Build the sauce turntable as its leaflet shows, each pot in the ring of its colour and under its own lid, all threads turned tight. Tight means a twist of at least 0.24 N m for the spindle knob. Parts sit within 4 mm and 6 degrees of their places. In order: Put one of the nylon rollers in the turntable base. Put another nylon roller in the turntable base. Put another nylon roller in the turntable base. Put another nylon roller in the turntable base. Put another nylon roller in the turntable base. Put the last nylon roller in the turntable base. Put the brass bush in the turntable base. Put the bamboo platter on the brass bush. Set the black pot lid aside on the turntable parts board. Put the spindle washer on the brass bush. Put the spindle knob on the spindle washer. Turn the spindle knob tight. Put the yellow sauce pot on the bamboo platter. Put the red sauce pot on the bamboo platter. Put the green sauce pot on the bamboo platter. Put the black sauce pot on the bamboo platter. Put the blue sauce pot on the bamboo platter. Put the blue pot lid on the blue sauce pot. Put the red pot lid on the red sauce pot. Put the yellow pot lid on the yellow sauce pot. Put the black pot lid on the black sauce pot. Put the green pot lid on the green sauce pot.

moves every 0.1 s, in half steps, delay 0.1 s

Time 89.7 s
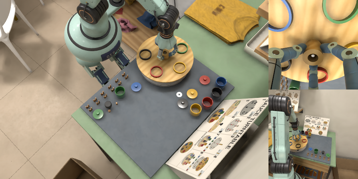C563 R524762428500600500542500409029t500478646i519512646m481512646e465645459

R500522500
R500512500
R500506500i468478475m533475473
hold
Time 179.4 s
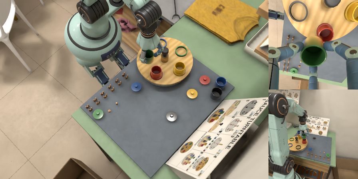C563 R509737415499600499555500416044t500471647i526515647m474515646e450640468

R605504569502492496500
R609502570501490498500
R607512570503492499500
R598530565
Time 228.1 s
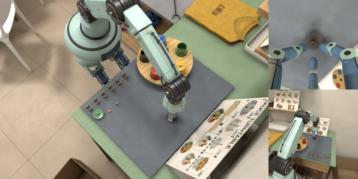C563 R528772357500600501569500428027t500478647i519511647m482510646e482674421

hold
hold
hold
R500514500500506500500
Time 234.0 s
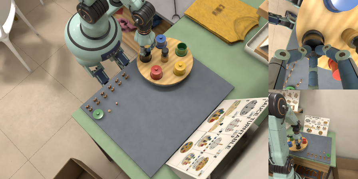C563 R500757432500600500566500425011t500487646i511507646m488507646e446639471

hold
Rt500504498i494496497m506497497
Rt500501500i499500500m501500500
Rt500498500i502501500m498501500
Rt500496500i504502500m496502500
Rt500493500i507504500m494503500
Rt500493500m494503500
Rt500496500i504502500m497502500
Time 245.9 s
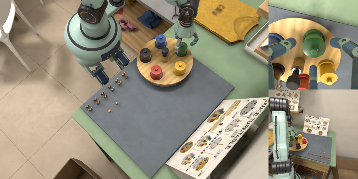C563 R545755439499600500546500411073t500455647i539523647m462522647e474648460

R499458502
R498438505
R492418512
R487410518
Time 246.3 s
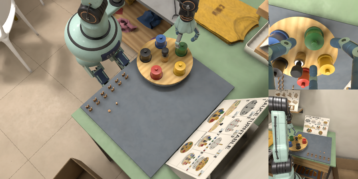C563 R544744440500600500546500411073t500455647i539523647m462522647e468645462

R480414524500500500500
R480430524
R484448521500500500500
R489468515
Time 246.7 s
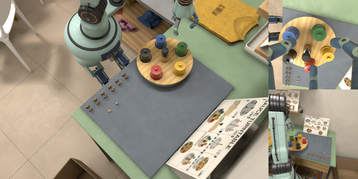C563 R540727445500600500546500411073t500455647i539523647m462522647e458642465

R495486506
hold
hold
hold
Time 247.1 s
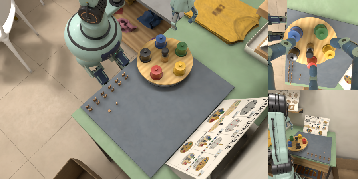C563 R539724446500600500546500411073t500455647i539523647m462522647e457642466

hold
hold
hold
hold
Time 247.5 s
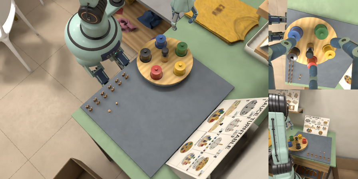C563 R539724446500600500546500411073t500455647i539523647m462522647e457642466

hold
hold
hold
hold
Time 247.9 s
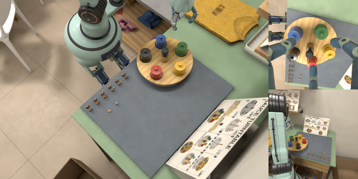C563 R539724446500600500546500411073t500455647i539523647m462522647e457642466

done
